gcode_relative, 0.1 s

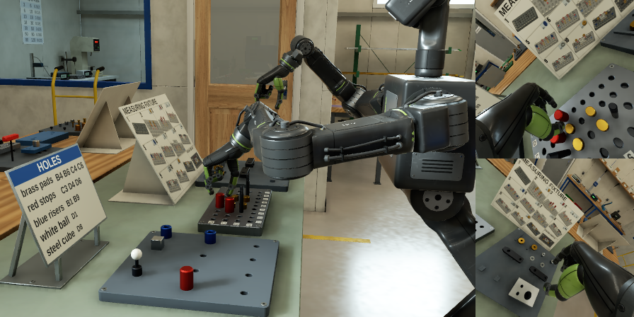R 432 -405 222, 0 0 -100, 100 9 0, 28, tips 15 17 124, 15 76 125, 6 44 75, -10 40 66, -21 39 60. L 510 35 48, 0 1 -100, -99 13 0, 19, tips 15 -23 124, 15 -70 125, 7 -44 64, -10 -41 57, -22 -41 52. Base. Camera 296 1172 399, 14 -96 -22, -99 -15 2

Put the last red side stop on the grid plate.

T1 G91 G1 X0.0 Y0.0 Z0.0 A0.0 B0.0 C0.0 S28.5
T2 G91 G1 X-0.6 Y11.3 Z6.7 A0.0 B0.0 C-0.5 S24.8
T2 M100 (middle) -0.5 0.2 1.7
T2 M100 (ring) 0.1 -0.2 1.4
T2 M100 (little) 0.4 0.1 1.2
